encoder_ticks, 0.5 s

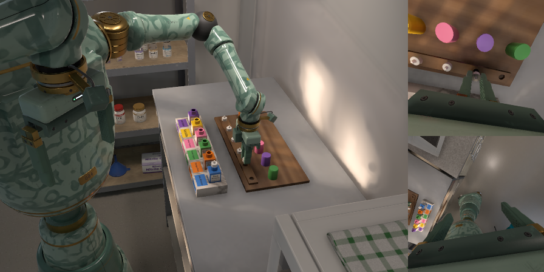R joints 137 39 -103 95 -101 128 -170, 409 -202 499, 0 0 -100, 0 -100 0, 110. L joints 78 71 -108 97 99 -68 93, 386 433 50, 0 -1 -100, 71 -71 1, 18. Torso joints 435. Base. Camera 822 -502 879, -44 68 -59, 84 54 0
3608,2497,874,3131,897,3509,110,110,2939,2859,814,3151,3176,1271,3103,18,435,0,0,2048

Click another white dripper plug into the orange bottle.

3608,2497,875,3131,897,3509,110,110,3001,2966,830,3430,3161,1127,3320,0,435,0,0,2048
